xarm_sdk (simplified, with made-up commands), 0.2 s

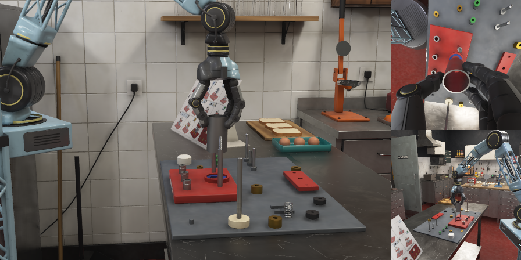R 438 -478 212, 0 0 -100, 90 -43 0, 51, tips 0 -37 176, 30 23 179, 0 37 178, -30 21 178. Base. Camera -505 -1506 465, 63 75 -20, 77 -64 0
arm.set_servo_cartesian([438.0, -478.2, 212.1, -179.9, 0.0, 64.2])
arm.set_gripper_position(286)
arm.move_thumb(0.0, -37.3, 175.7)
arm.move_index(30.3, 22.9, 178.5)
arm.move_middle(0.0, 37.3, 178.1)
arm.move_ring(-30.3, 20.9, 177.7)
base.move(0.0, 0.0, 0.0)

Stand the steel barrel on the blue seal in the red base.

arm.set_servo_cartesian([437.3, -478.9, 171.0, -180.0, 0.0, 64.3])
arm.set_gripper_position(203)
arm.move_thumb(0.0, -17.8, 170.7)
arm.move_index(30.3, 11.2, 175.0)
arm.move_middle(0.0, 26.4, 176.0)
arm.move_ring(-30.3, 11.5, 174.8)
